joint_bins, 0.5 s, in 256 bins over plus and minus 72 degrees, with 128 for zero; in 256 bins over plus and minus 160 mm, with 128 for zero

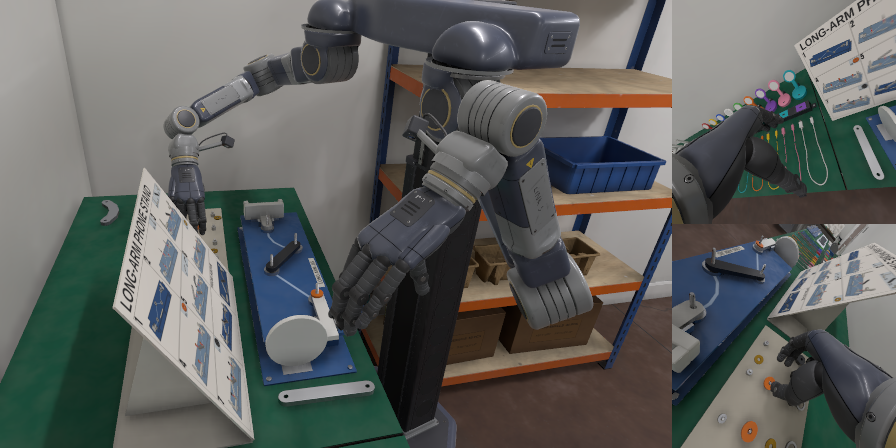R joints 79 71 -109 96 -75 57 111, 387 -248 67, -1 1 -100, 23 97 0, 32, tips 15 23 124, 24 71 125, 7 71 125, -10 40 66, -22 39 60. L joints 90 49 -41 123 65 -110 0, 337 397 279, 0 0 -100, -100 0 0, 96, tips 15 12 123, 21 -106 124, 4 -106 125, -13 -107 122, -28 -104 102. Torso joints 618. Base. Camera 627 754 613, -46 -75 -47, -87 49 6

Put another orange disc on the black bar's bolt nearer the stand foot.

129 125 126 123 128 126 124 88 128 128 128 128 128 128 128 128 128 128 128 128 128 128 128 128 128 128 128 128 128 128 255 128 128 128 128 128 128 128 128 128 128 128 128 128 128 128 128 128 128 128
